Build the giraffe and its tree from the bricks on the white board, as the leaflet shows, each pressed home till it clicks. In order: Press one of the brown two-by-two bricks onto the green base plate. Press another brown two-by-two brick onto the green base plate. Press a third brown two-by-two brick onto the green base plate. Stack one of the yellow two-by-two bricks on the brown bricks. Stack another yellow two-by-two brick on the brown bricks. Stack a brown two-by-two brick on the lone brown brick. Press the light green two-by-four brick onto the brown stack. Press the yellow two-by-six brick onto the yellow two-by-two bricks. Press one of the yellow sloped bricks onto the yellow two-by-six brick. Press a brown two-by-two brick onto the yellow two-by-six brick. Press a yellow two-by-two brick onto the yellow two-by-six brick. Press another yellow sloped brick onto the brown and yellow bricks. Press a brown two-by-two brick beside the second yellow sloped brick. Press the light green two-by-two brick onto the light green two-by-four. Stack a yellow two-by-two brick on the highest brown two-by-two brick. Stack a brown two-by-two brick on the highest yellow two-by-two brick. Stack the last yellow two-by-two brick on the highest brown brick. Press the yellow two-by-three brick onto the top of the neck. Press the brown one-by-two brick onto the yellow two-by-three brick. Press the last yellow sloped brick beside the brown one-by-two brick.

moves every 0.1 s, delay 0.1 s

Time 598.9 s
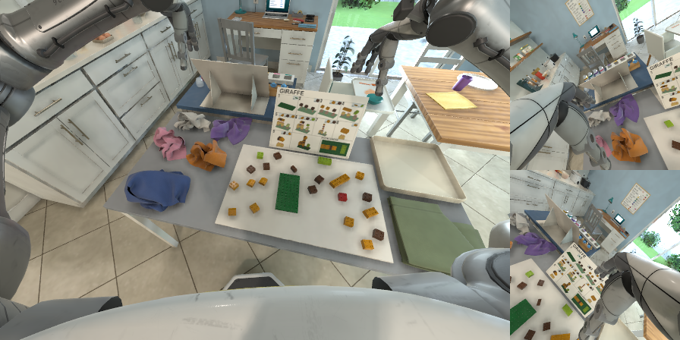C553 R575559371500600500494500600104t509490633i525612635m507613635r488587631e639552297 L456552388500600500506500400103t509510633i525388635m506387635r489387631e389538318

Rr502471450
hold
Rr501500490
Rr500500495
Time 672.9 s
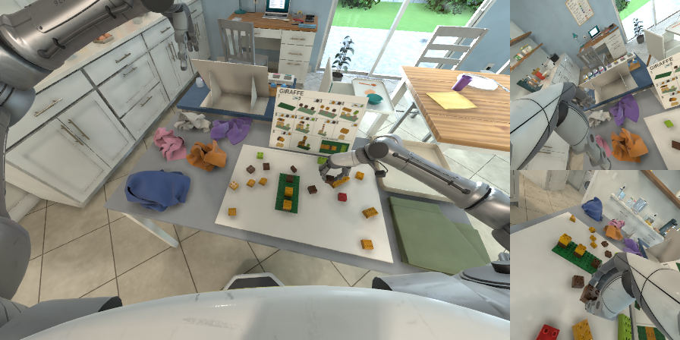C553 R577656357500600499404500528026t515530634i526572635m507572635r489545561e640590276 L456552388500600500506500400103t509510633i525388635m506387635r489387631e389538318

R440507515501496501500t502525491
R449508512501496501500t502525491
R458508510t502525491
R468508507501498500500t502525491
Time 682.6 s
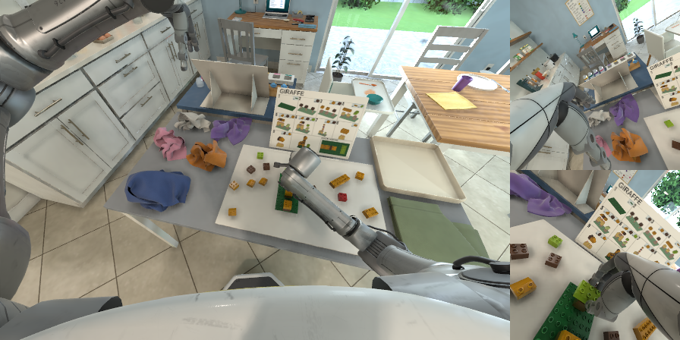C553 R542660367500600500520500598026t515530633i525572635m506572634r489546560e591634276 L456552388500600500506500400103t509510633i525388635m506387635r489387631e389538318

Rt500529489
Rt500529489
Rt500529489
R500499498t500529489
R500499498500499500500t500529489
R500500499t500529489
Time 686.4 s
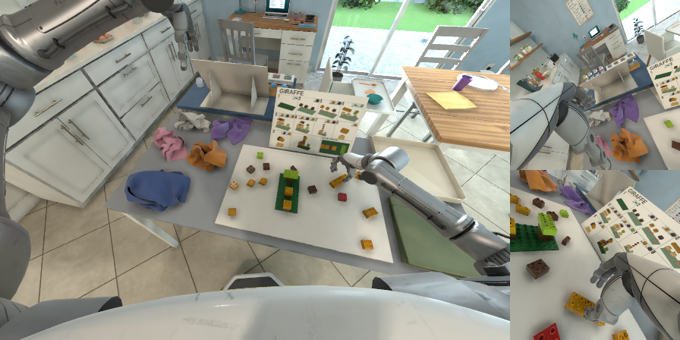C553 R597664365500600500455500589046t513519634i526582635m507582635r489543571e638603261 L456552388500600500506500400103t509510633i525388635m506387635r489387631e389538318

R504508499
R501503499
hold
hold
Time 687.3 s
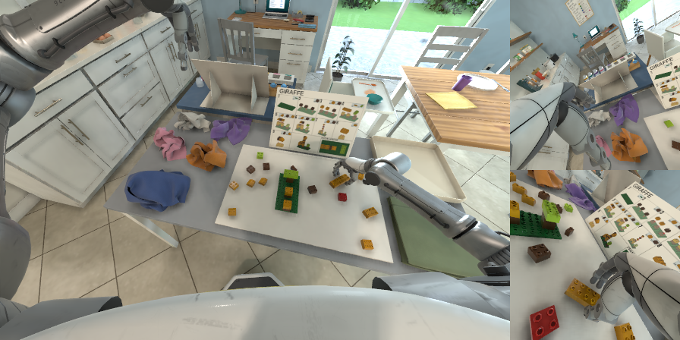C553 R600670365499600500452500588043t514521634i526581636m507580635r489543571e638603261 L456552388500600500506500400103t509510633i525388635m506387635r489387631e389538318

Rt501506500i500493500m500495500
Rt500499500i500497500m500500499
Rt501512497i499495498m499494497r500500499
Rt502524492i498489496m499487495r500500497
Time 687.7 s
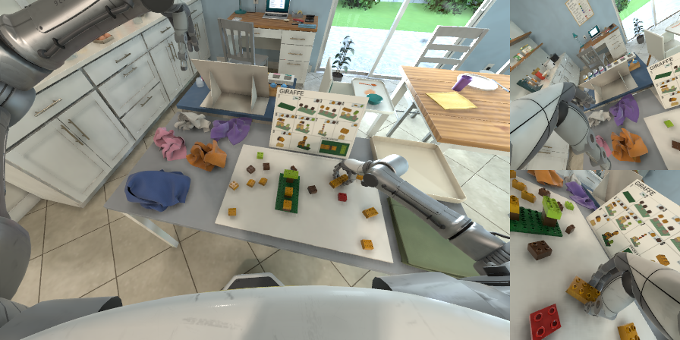C553 R600673365500600500452500588029t515528635i526572636m507573636r489543571e637604261 L456552388500600500506500400103t509510633i525388635m506387635r489387631e389538318

Rt504534487i498484494m499483493
R499496499t503532488r500500497
R498489498500499500500t503532488i498484495r500500497
R494482497500498500500t503531488r500500497
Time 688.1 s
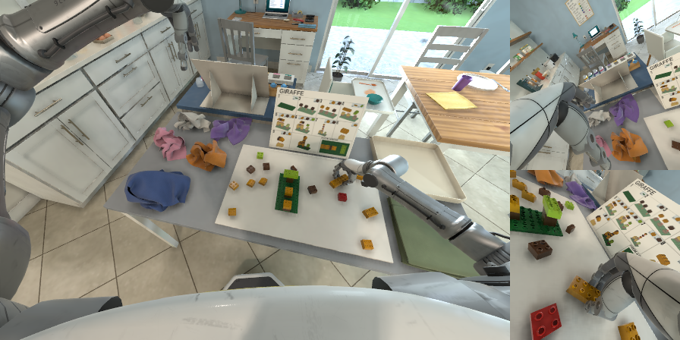C553 R600673365500600500452500588025t515530634i526572635m507572635r489543568e637604261 L456552388500600500506500400103t509510633i525388635m506387635r489387631e389538318

R483478493500494500500t503531488m499483494r500500497
R471477488500489500500t503531488r500501497
R459476483500484500500t503531488r500501497
R449475479500480500500t503531488r500501497
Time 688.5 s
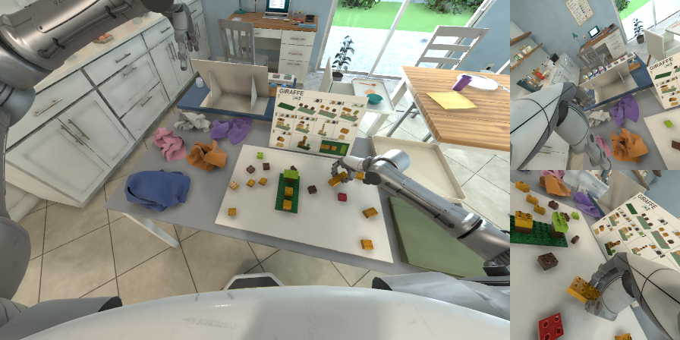C553 R594665362500600500445500583025t515530634i526572635m506572635r489544564e640600261 L456552388500600500506500400103t509510633i525388635m506387635r489387631e389538318

R441476476500477500500t503531488
R435480474499475500500t503531488r500501498
R434486473499474501500t503531488
R435492473499474501500t503531488r500502499
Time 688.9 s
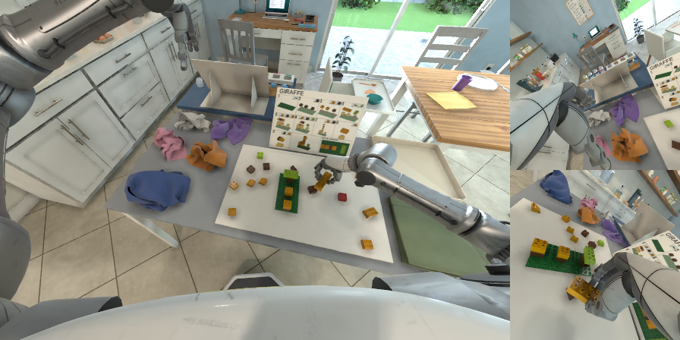C553 R574656354501600501424500565025t515530634i526572635m506572636r489545562e640597267 L456552388500600500506500400103t509510633i525388635m506387635r489387631e389538318

R442499475499477501500t503531488
R449503479500480501500t502531488
R459506483500484501500t502531488
R469508487499488501500t502531488
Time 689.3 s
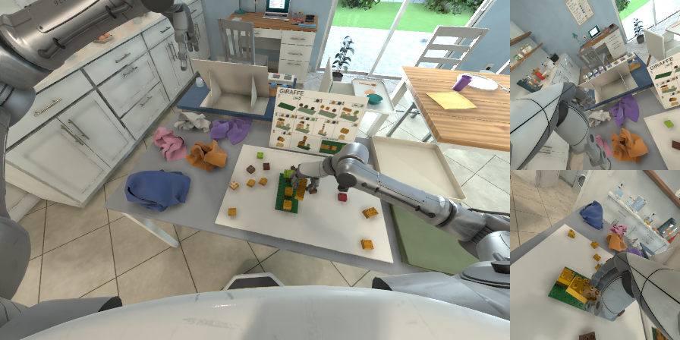C553 R546655343500600501405500532025t515530634i526572635m506572636r489547560e634601277 L456552388500600500506500400103t509510633i525388635m506387635r489387631e389538318

R481510491499493501500t502531488
R491511495500497500500t502531488m500483493
R496507499t502531488
R498503500t502531488
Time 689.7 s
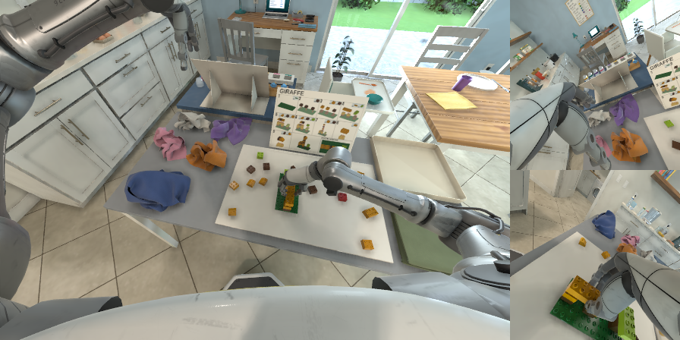C553 R537659339500600500402500520025t515530634i526572635m507572636r489547560e629605280 L456552388500600500506500400103t509510633i525388635m506387635r489387631e389538318

Rt502531488
R499500499t502531488
Rt502531488
Rt502531488
Rt502531488
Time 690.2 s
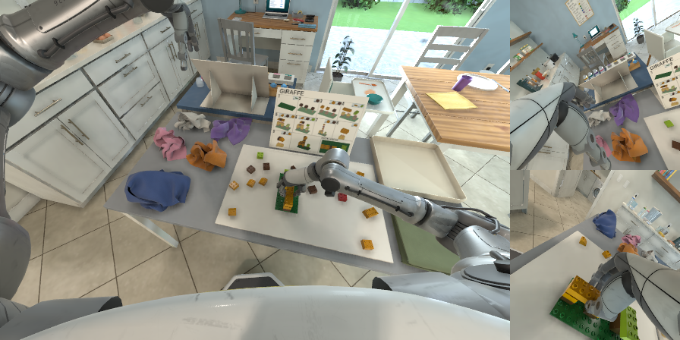C553 R536660340500600500402500520025t515530634i526571635m508572636r489547560e628606280 L456552388500600500506500400103t509510633i525388635m506387635r489387631e389538318

Rt502531488
Rt502531488
R500498499t502531488
R501498499t502531488
R500499499t502531488
R499500499t502531489
R499502500t502531489
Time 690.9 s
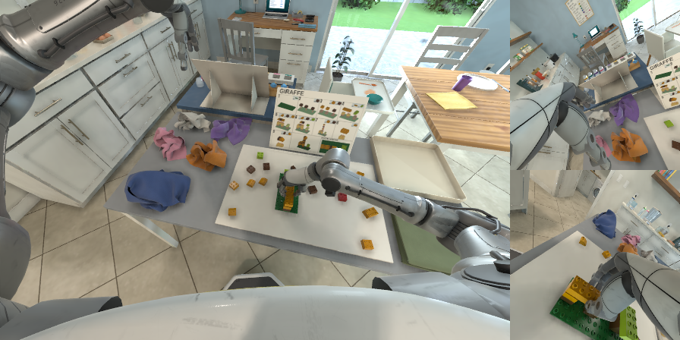C553 R537660340500600500402500520025t515530634i526571635m508572636r489547560e628606280 L456552388500600500506500400103t509510633i525388635m506387635r489387631e389538318

R499503500t502531488
R499506499t502531488
R501509498t502531488
R502511497t502532488
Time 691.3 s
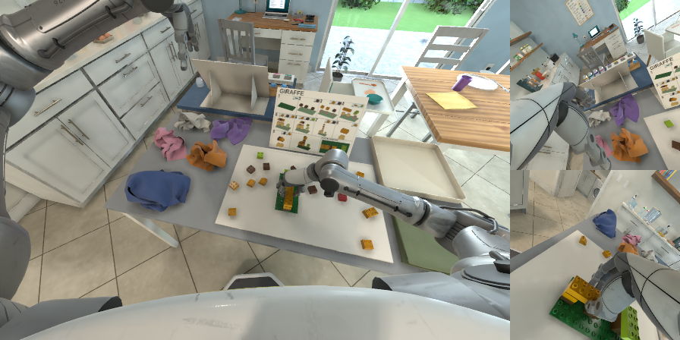C553 R536661340500600500402500520025t515529634i526571635m508571635r489547560e628607280 L456552388500600500506500400103t509510633i525388635m506387635r489387631e389538318

R502513497t502532489
R502513498t503532488
Rt503532488m498484494
Rt503532488
Rt503532488
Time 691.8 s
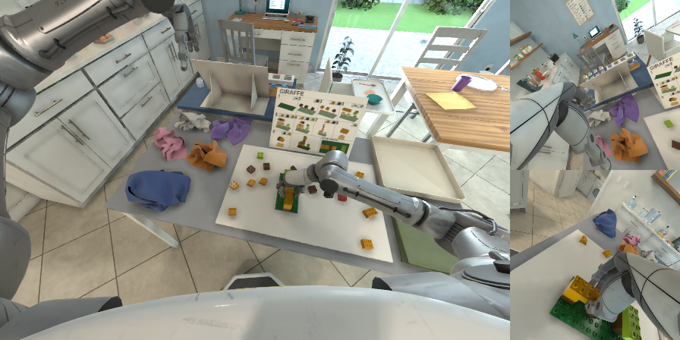C553 R536662341499600501402499520025t515529634i526571635m507571635r489547560e628607281 L456552389500600500506500400103t509510633i525388635m506387635r489387631e389538318

R503510498t502525492i498489497m500488496
R502507498t501509498i500496499m500496499
R501504498t500499500i501500500m501500500
R501501499i500501500
R500499499t500499500m500501500
R500497499500500500500i499501500
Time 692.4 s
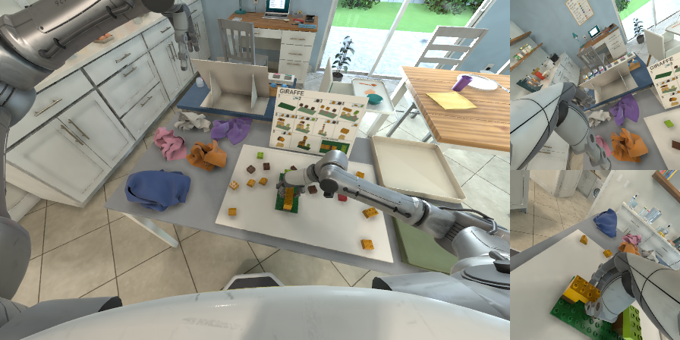C553 R536663340500600500402500520029t515527634i526572635m507572635r489547560e628607280 L456552389500600500506500400103t509510633i525388635m506387635r489387631e389538318

R500495499t500498500i500503500m499503500
R500489499500501500500t499494500i500507500m500507500r500499503
R498484500500503500500t499492500i500509500m500509500r500499506
R492482503500509500500t499494500i500506500m500506500r500499506
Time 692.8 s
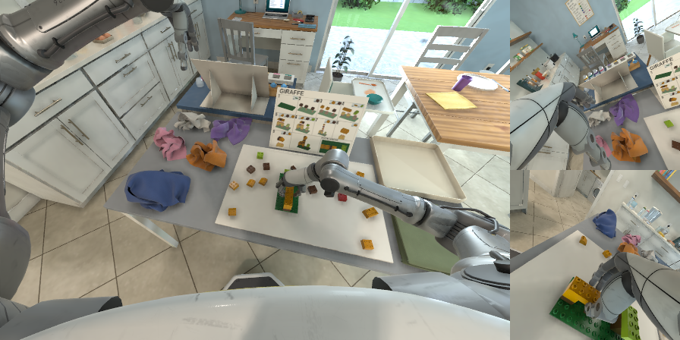C553 R536660340500600500402500521034t514525634i526576635m507576635r489546561e628606280 L456552388500600500506500400103t509510633i525388635m506387635r489387631e389538318

R486483506500517500500r500499506
R481486510500525500500r500498505
R477488512500532500500r500498504e464538495
R474494513500535499500
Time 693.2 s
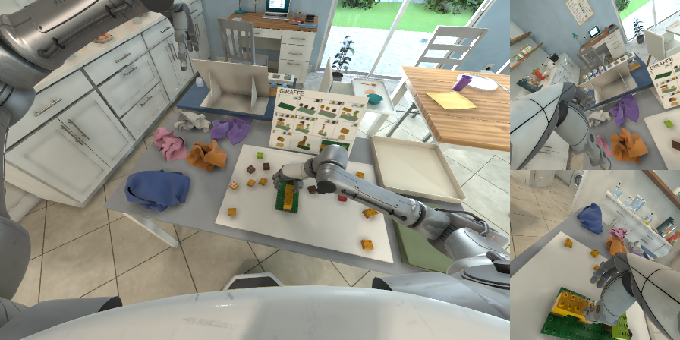C553 R531654343499600500410500543046t513519634i526582635m507582635r490545569e623611280 L456552388500600500506500400103t509510633i525388635m506387635r489387631e389538318

R472499514501537499500r500500501
R472504514501537499500
R473507514501536499500
R473510514501536499500
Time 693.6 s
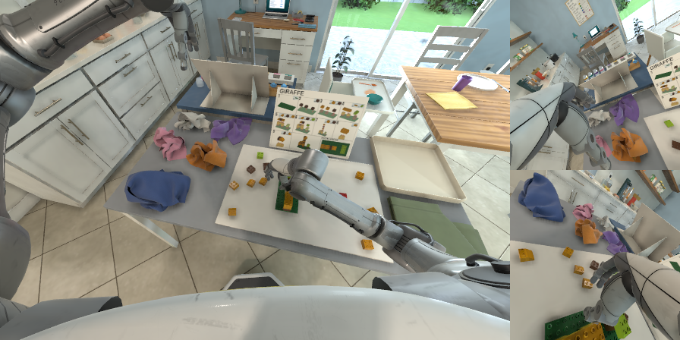C553 R521653349499600499444501583046t513519634i526582635m507582635r489543571e602628278 L456552388500600500506500400103t509510633i525388635m506387635r489387631e389538318

R473511513501536499500
R472512513501536499500e436513503
R472513513501536499500e445503513
R475514513501534499500e450498515
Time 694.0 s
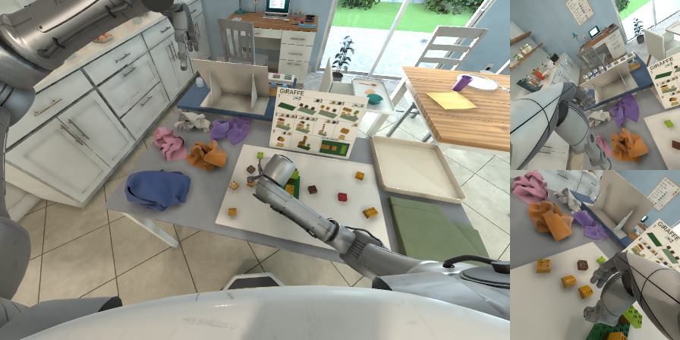C553 R509657356499600499494501600046t513519634i526582635m507582635r489544571e575638278 L456552388500600500506500400103t509510633i525388635m506387635r489387631e389538318

R477514512501531499500e449497512
R481512509501525499500
R486510507500519499500
R492510504500512499500
